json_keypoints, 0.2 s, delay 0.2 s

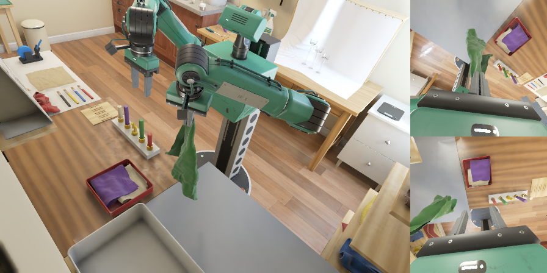R 603 35 1261, 5 1 -100, 6 -100 0, 52. L 586 246 1261, -20 -15 -97, 49 -87 4, 2. Base. Camera 991 646 1727, -58 -46 -67, -71 69 14
{"right": {"points": [597.2, 34.0, 1380.7, 600.5, 70.7, 1260.9, 604.9, -1.2, 1260.7]}, "left": {"points": [609.5, 264.5, 1377.4, 591.1, 236.8, 1261.6, 580.5, 255.7, 1260.8]}, "base": [0.0, 0.0, 0.000]}

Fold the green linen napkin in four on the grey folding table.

{"right": {"points": [594.7, 27.0, 1376.2, 610.7, 62.9, 1256.8, 593.9, -10.2, 1256.2]}, "left": {"points": [604.7, 253.3, 1384.6, 588.7, 235.2, 1266.7, 581.5, 253.9, 1266.5]}, "base": [-0.1, 0.0, 0.000]}
